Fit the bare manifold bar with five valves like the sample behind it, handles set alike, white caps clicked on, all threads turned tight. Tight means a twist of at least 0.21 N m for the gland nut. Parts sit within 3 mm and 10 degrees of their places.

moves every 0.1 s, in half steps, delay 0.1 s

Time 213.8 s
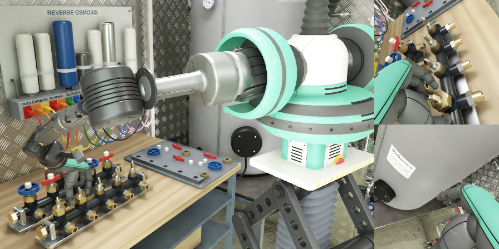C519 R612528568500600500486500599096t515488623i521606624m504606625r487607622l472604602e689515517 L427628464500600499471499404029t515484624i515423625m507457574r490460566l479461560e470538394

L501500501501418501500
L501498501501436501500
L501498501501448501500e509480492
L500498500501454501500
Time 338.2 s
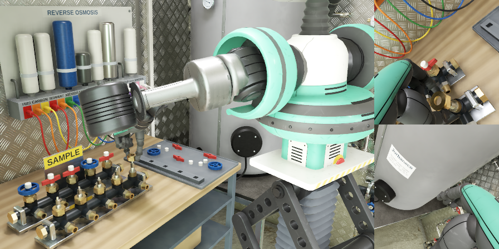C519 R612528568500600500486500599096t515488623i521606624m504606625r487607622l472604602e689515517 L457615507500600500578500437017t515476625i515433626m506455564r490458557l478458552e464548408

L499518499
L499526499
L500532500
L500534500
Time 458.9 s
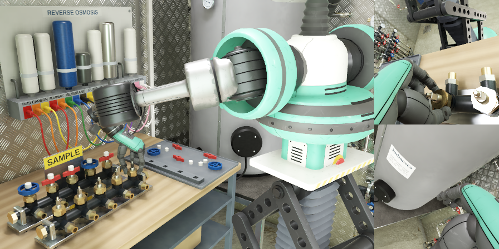C519 R612528568500600500486500599096t515488623i521606624m504606625r487607622l472604602e688515517 L457630507500600500401500515014t520474624i515434625m507455564r490459557l478459551e461555441

L500500497500538500500t497465485r500498499
L499500499500536500500
L499500499499524501500
L500500497499512501500t494465485
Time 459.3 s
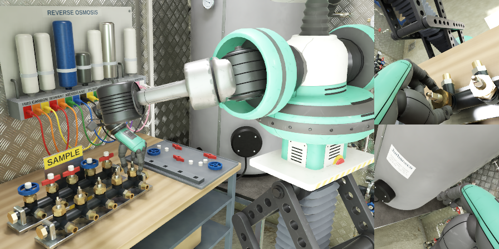C519 R612528568500600500486500599096t515488623i521606624m504606625r487607622l472604602e688515517 L458630507500600501408500539014t522473624i515434625m507455563r490457556l478458551e462556447

hold
hold
Lt495481494i504521493
Lt501500500i500501500
Lt500501500i500499500
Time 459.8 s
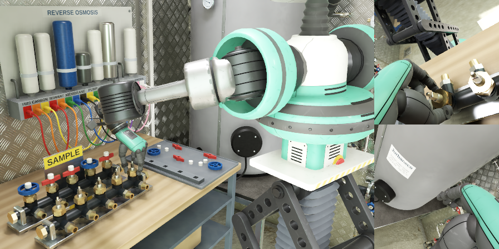C519 R612528568500600500486500599096t515488623i521606624m504606625r487607622l472604602e688515517 L458630507500600500410500543015t523474624i515434625m507455563r490457556l478458551e462556448

Lt500501500i500499500
Lt499501500i500499500
L499498501t499502500i500498500
Lt497508500i501492500m500501504r500502504l500500502
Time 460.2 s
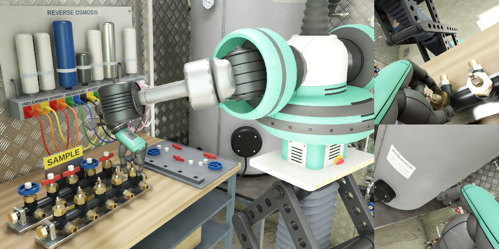C519 R612528568500600500486500599096t515488623i521606624m504606625r487607622l472604602e688515517 L457630507500600500410500544018t523476624i514431626m507455563r490457556l478458551e462556447

Lt495512500i501487499m500502507r500501504l500501503
Lt494515500i500484499m500502508r500502507l501502506
Lt496514500i500486500m499500506
Lt497509500m499500504r500500503l500500503
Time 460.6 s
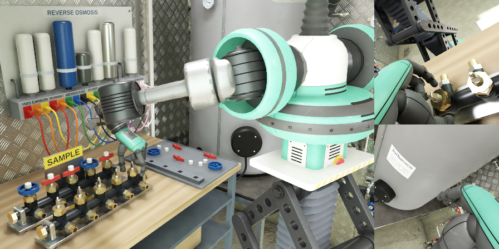C519 R612528568500600500486500599096t515488623i521606624m504606625r487607622l472604602e688515517 L457630507500600500410500544039t517490624i515415625m507457571r490459562l479460556e462556448

Lr500500502l500500502
Lr500500502
hold
Lr500500501l500500501
hold
L504490501500498500500
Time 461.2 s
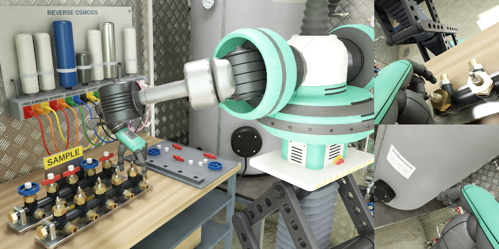C519 R612528568500600500486500599096t515488623i521606624m504606625r487607622l472604602e688515517 L457630507500600500410500544049t515497624i515410625m506457574r490459565l478460559e462556448

L510472504500496500500
L527458516500490500500
L553456534500482500500e496484501
L579466552500474500500
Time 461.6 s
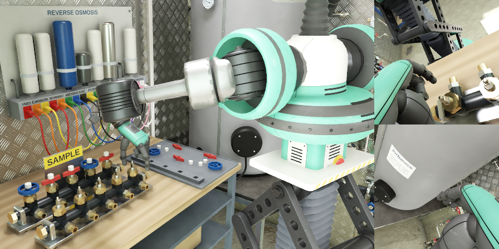C519 R612528568500600500486500599096t515488623i521606624m504606625r487607622l472604602e688515517 L461624509499600500408499539049t515497624i515410625m506457574r490459566l478460559e461554446

L594484564500468500500
L604502569500464497500
L607508569501464499500e511516528
L607512569501464499500e512514533
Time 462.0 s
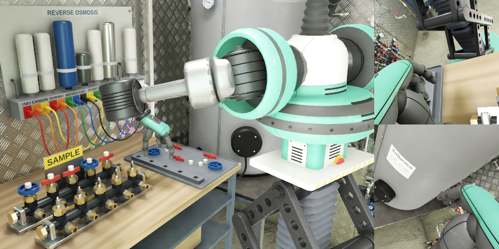C519 R612528568500600500486500599096t515488623i521606624m504606625r487607622l472604602e688515517 L480621522500600500402500518049t515497624i515410625m506457574r490459566l478460559e462555450

L607512569500464500500e515514535
L608516570500462500500e520518540
L607518572503462500500e522518543
L606522570503464500500e527520547
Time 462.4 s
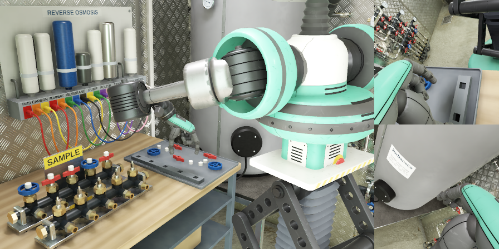C519 R612528568500600500486500599096t515488623i521606624m504606625r487607622l472604602e688515517 L502624536500600499400500492049t515497624i515410625m506457574r490459566l478460559e465557457

L604528569503464500500e531522551
L600530564503466500500e534520551
L587532557503470500500
L565534543501478501500
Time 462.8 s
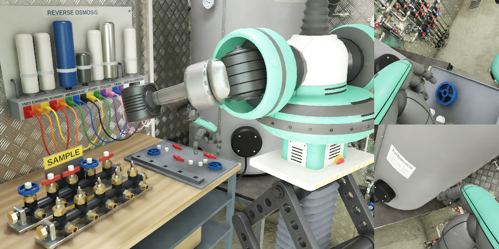C519 R612528568500600500486500599096t515488623i521606624m504606625r487607622l472604602e688515517 L523629550500600499405500469049t515497624i515410625m506457574r490459566l478460559e471561468

L535536524501486501500
L513532510
hold
hold
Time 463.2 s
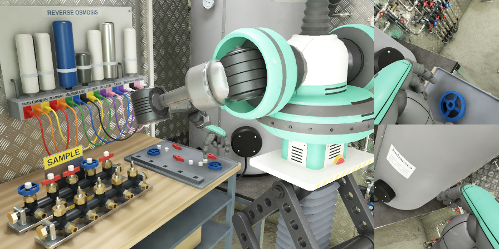C519 R612528568500600500486500599096t515488623i521606624m504606625r487607622l472604602e688515517 L530635555500600499408499461049t515497624i515410625m506457574r490459566l478460559e476565473

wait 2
Li500499500m500500501
Lt500504500i502495500m500499512
Lt500509500i505490500m499486535
Lt500513499i506488499m499456546
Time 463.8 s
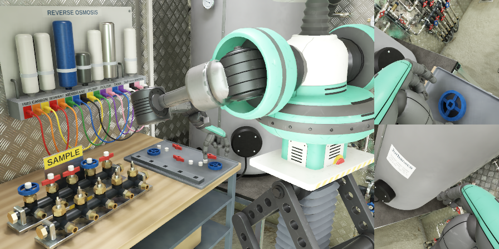C519 R612528568500600500486500599096t515488623i521606624m504606625r487607622l472604602e688515517 L529635555500600500408500461050t515498624i516408626m506457578r490459566l478460559e477565473

Lt500511499i506490499m501443535
Lm502457514
Lm501476502
hold
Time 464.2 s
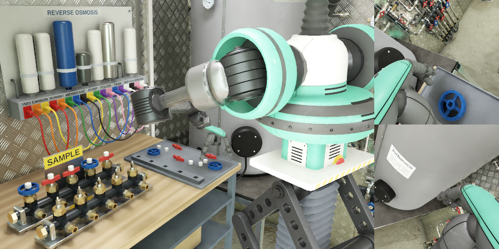C519 R612528568500600500486500599096t515488623i521606624m504606625r487607622l472604602e688515517 L529635555499600500408500461096t515512623i523395624m506403626r490459566l478460559e477565473

hold
L499506499500498500500t500495501i500506500m500507499
L499512499500494500500t500489502i500511501m500512500
L499522499500492500500t500487501i500512500m500511500
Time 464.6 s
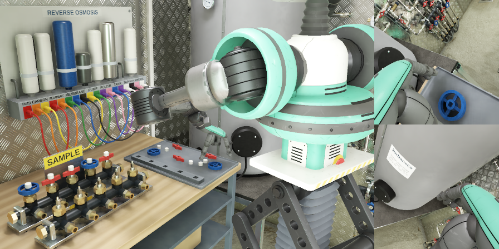C519 R612528568500600500486500599096t515488623i521606624m504606625r487607622l472604602e688515517 L529636555500600500408500460096t515511623i523397625m506396625r490459566l478460559e477565473

L500528500500492500500t500495501i501500500m500501500
L500532500t500484501i500506501m500507500r500500499l501500499
L501530499t500498500i500503500m500505500r500500501l501501500
L501528499t500501499i500502500
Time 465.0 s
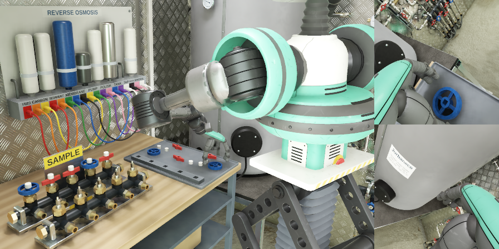C519 R612528568500600500486500599096t515488623i521606624m504606625r487607622l472604602e688515517 L529641555500600500410500456077t515497626i524406626m506405625r490459565l478460559e478568472

L500526500t500501500i500499500m500503500r500500501
L500516500t501482499i500508500m500511499r500500498l500499498
Lt500500499i500499500m500501500r500501500l500499500
Lt501487499i500507500m500505500r500500498l500500499
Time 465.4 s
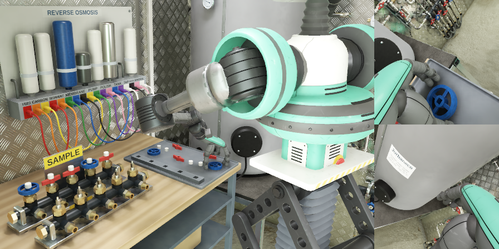C519 R612528568500600500486500599096t515488623i521606624m504606625r487607622l472604602e688515517 L530645555500600500410500456065t515492625i524410626m506413625r490459566l479461559e479570472

Lt501479497i499512499m500507499r500500497l500500498
Lt500508500i500498499m500494500r500500501l500500501
Lt499517499i500494499m500491500
Lt499520499i501492499m500491500r500500502
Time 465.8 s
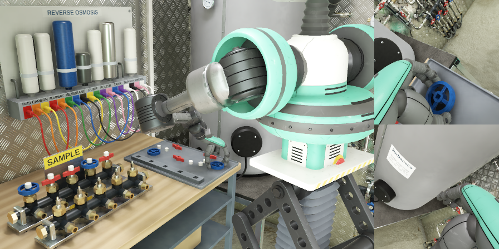C519 R612528568500600500486500599096t515488623i521606624m504606625r487607622l472604602e688515517 L530645555500600500410500456052t516482624i523415625m506416625r490460564l479461557e479570472

Lt499514499i500497500
L499504499t500498500i500505500m500501501
L500500500t500493501i500507501m500505501
L500498500i500507501
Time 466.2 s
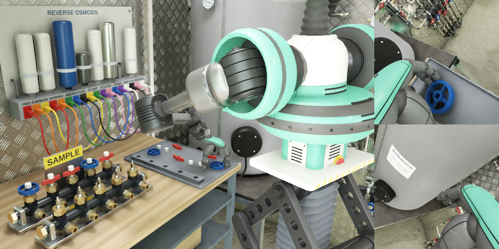C519 R612528568500600500486500599096t515488623i521606624m504606625r487607622l472604602e688515517 L529645555500600501410500456076t515501624i524410625m506411624r490460566l479461559e479570472

L499498499t500494500i500506500m500505500
L499498499m500505500
Lt500496500i500504500m500505500e497492503
Lt500496500i500505500m500505500
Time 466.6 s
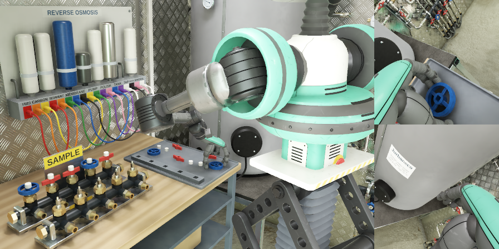C519 R612528568500600500486500599096t515488623i521606624m504606625r487607622l472604602e688515517 L529645555500600500410500456059t515492624i524418625m506417625r490460566l479461559e479570472

Lt500495500i500505500m500505500
L500496500t500496500i500505500m500505500
L496478496t500501500i500501500m500501500
L485458487t501494500i500502500m500501500
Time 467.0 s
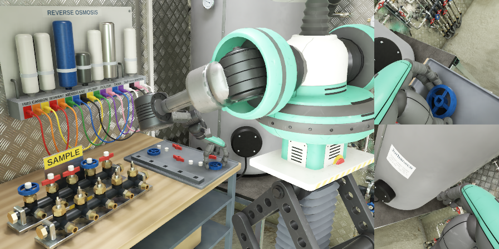C519 R612528568500600500486500599096t515488623i521606624m504606625r487607622l472604602e688515517 L529645554500600500410500456051t515489624i524423625m506423625r490460566l479461559e479569473

L458450463t501488499i500504499m500503499r500500497l500500498
L431452439t501484498i499506499m500506498
L411454422i499507499m500507498r500500497l501500497e441466409
L404452414t500485498i499509499m500509498r500500497e446462402
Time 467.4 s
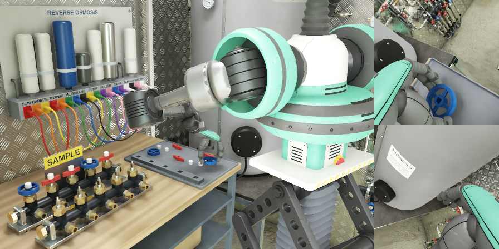C519 R612528568500600500486500599096t515488623i521606624m504606625r487607622l472604602e688515517 L522636548499600500410499456049t515487624i524423625m506423625r490460564l478461558e471565464

L400452410499502499500r500500497l501499498e454460396
L400452410r500500497l500500498e465464396
L400450413t501485498r500500497l500500498e475462398
L402452412e485464399
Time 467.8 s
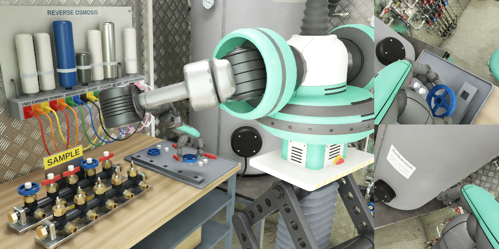C519 R612528568500600500486500599096t515488623i521606624m504606625r487607622l472604602e688515517 L502627530499600501410500456049t515487624i524424625m506423625r490460560l479460555e462557443

L400450410r500499498l500499498e492460407
L400452410
L399454412
L397460410499502499500r499499499l500499498
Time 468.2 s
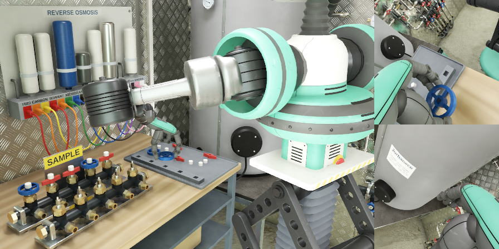C519 R612528568500600500486500599096t515488623i521606624m504606625r487607622l472604602e688515517 L482617512499600501410500456049t515487624i524424625m506423625r490459558l479459553e460549424

L395474410
L392488407
L393498406r500499499
L393500406
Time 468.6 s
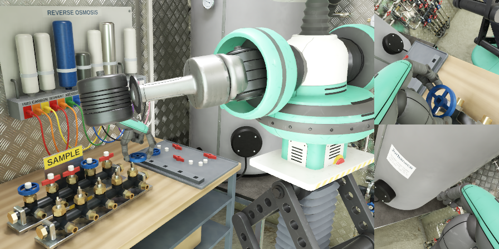C519 R612528568500600500486500599096t515488623i521606624m504606625r487607622l472604602e689515517 L461611494500600500410500457049t515487624i524424625m506423625r490459557l478458551e462544410

L393500406
L393500406
L395500407500502500500
L396500409
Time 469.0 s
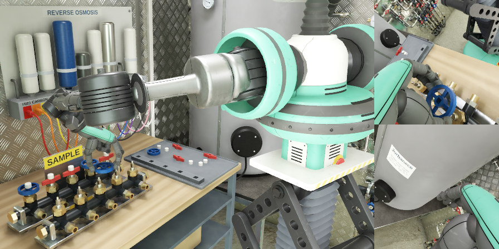C519 R612528568500600500486500599096t515488623i521606624m504606625r487607622l472604602e689515517 L439611475500600500410500457049t515487624i524424625m506423625r490458556l478458551e464542404

L402500414
L414502424e491504528
L442514450
L468524476
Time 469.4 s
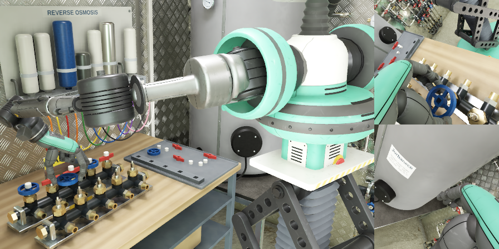C519 R612528568500600500486500599096t515488623i521606624m504606625r487607622l472604602e689515517 L420611457501600501409501458049t515487624i524424625m506423625r490458556l478458551e463543408

L489524491
hold
hold
hold
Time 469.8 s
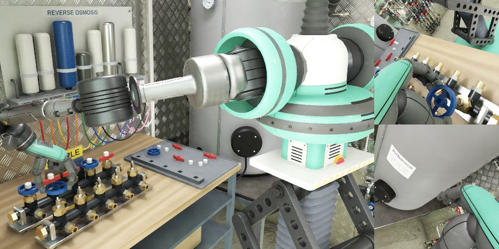C519 R612528568500600500486500599096t515488623i521606624m504606625r487607622l472604602e689515517 L416615453501600500409501458049t515487624i524424625m506423625r490458556l478458551e462545411

L503500492500496503500
L507504484499492504500
L509506480499488504500
L510506482499490504500
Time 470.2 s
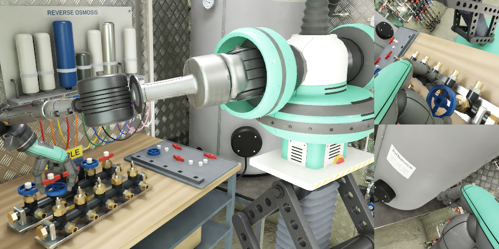C519 R612528568500600500486500599096t515488623i521606624m504606625r487607622l472604602e689515517 L416615452499600500411499455049t515487624i524424625m506423625r490458556l478458551e463544408

L506508489500492503500
L503512497
L500514500
L500512500t502484499m500507499r500499500
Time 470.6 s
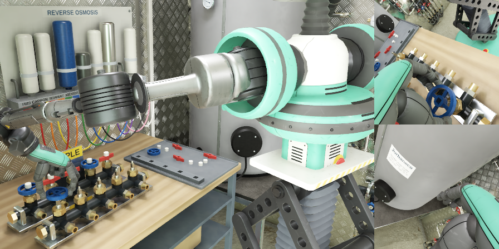C519 R612528568500600500486500599096t515488623i521606624m504606625r487607622l472604602e689515517 L417617449497600499413497450049t515487624i524424625m506423625r490458556l478458551e464543404

L500508500
L500506500
L500506500
L500506500
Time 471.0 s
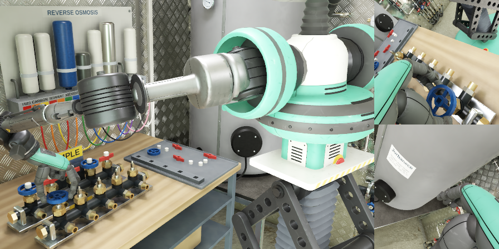C519 R612528568500600500486500599096t515488623i521606624m504606625r487607622l472604602e689515517 L417619449497600499413497451049t515487625i524424625m506423625r490457556l478458551e464543405

L500504500
hold
hold
L501500501
hold
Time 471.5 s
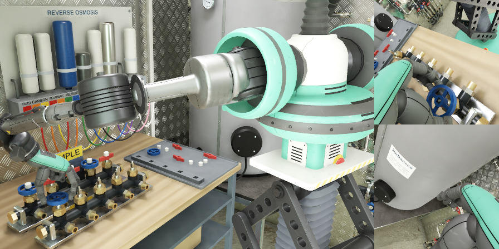C519 R612528568500600500486500599096t515488623i521606624m504606625r487607622l472604602e689515517 L417620449497600499413497451049t515487625i524424625m506423625r490457556l478458551e464544405

L500504500
L500510500
L500514500
L500512500
hold
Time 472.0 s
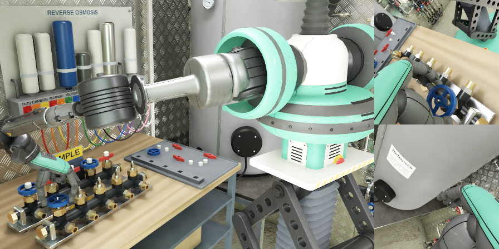C519 R612528568500600500486500599096t515488623i521606624m504606625r487607622l472604602e689515517 L417622450497600499413497451049t515487625i524424625m506423625r490457556l478458551e464544406

hold
Lt500492499i499504499m500504499
Lt500499500i500499500m500500501
Lt500501500m500499500
Lt500501500i500498500m500498500
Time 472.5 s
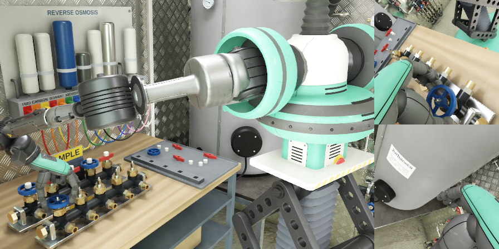C519 R612528568500600500486500599096t515488623i521606624m504606625r487607622l472604602e689515517 L417623450497600499413497451050t515488625i524423625m506423626r490457556l478458551e464545406

Lt500502500i500498500m500498499
Lt500502500i500497500m500497500
Lt500507500i500491500m500491500r500501502l500501503
Lt500508500i500489500m500489500r500502506
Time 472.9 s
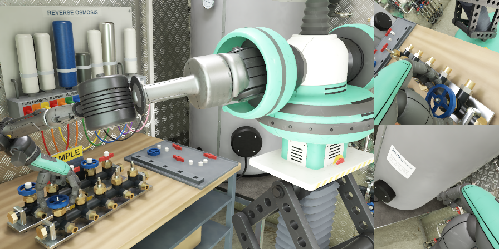C519 R612528568500600500486500599096t515488623i521606624m504606625r487607622l472604602e689515517 L417623450497600499413497451055t515490625i524421625m506420625r490457556l478458551e464545406

Lt500505500r500501505l501502506
hold
Lm500499500r500500502l500500503
Lr500500502l500500502
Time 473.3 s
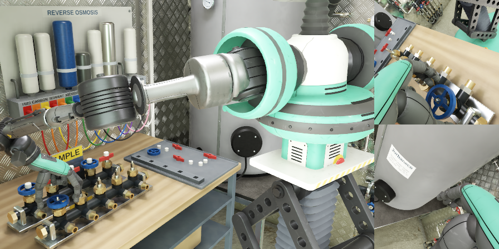C519 R612528568500600500486500599096t515488623i521606624m504606625r487607622l472604602e689515517 L417623450497600499413497451073t515497625i524410625m506410625r490459562l479461557e464545406

L501488504r500500502l500500502
L503468509500498500500r500500502
L511452531500490500500
L524446561501480499500r500501501
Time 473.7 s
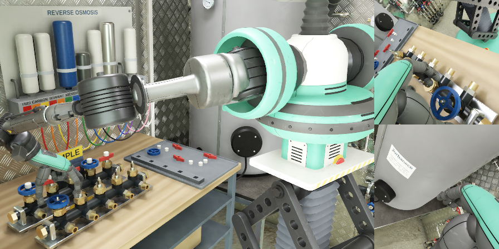C519 R612528568500600500486500599096t515488623i521606624m504606625r487607622l472604602e689515517 L418619451497600499414497449073t515497625i524410625m506410625r490459564l478461559e464544405

L536456594501472499500r500501501
L543472615501466499500
L546486626501462499500
L547492628501460499500
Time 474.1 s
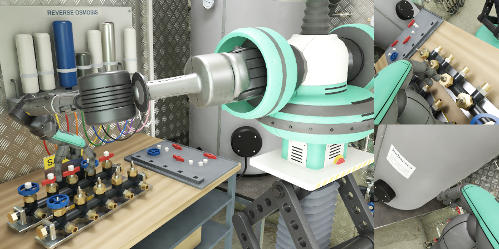C519 R612528568500600500486500599096t515488623i521606624m504606625r487607622l472604602e689515517 L425611470498600499426498433073t515497625i524410625m506410625r490460566l478461559e465541403

L549494629501458499500
L549496629503458500500
L547498630503460500500e487504538
L546500629501460501500e485506548
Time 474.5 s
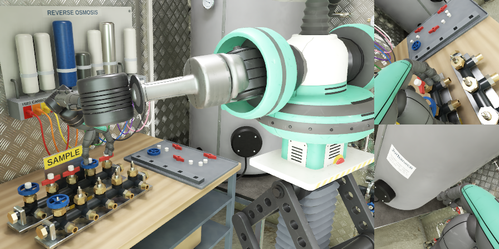C519 R612528568500600500486500599096t515488623i521606624m504606625r487607622l472604602e689515517 L435610496498600499448498415073t515497625i524410625m506410625r490460566l478461559e463543408

L546498629501460501500e484510561
L549502629503460500500
L547506630503460500500
L547512628501460501500
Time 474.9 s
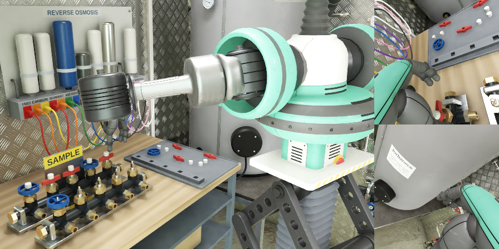C519 R612528568500600500486500599096t515488623i521606624m504606625r487607622l472604602e688515517 L444610522499600499474499404073t515497625i524410625m506410625r490460566l478461559e460545420

L546524626501460501500
L544538625501460501500e505516605
L544548622501462501500e515518615
L543550621501462501500
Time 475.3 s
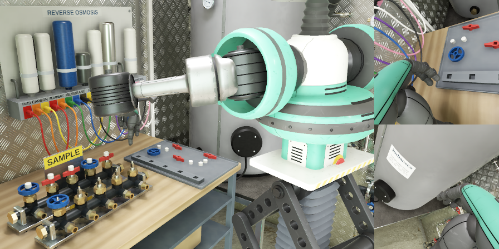C519 R612528568500600500486500599096t515488623i521606624m504606625r487607622l472604602e688515517 L453616548500600499501499400073t515497625i524410625m506410625r490460566l478461559e459548439

L543552621501462501500
L543554621500462503500
L542550616500464503500
L537544606503466503500
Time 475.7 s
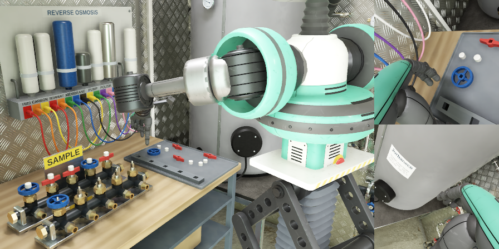C519 R612528568500600500486500599096t515488623i521606624m504606625r487607622l472604602e689515517 L462626572501600499527499404073t515497625i524410625m506410625r490460566l478461559e467554463

L528542579503474503500
L517542545500484503500
L506536517
L499518504
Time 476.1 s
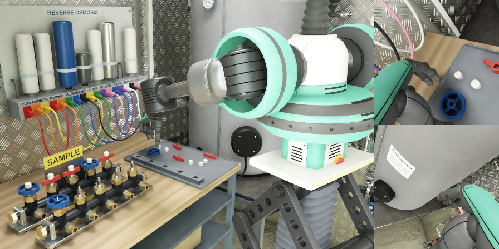C519 R612528568500600500486500599096t515488623i521606624m504606625r487607622l472604602e689515517 L468634586501600499541499409073t515497625i524410625m506410625r490460566l478461559e481560482

L497506500
hold
hold
hold
